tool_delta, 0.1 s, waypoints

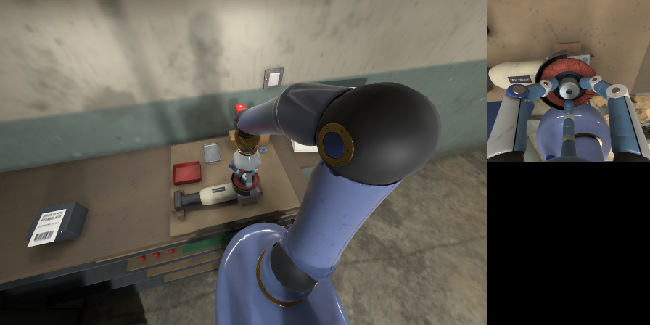R 10 559 376, -1 100 0, 94 1 -35, 39, tips 0 -28 147, 25 14 147, -24 14 147. Base. Head -14 52. Camera 693, 0 78 62, 100 0 0

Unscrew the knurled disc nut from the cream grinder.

R499500500500500557487t500507500i494497500m506496500 B500500500 E499500
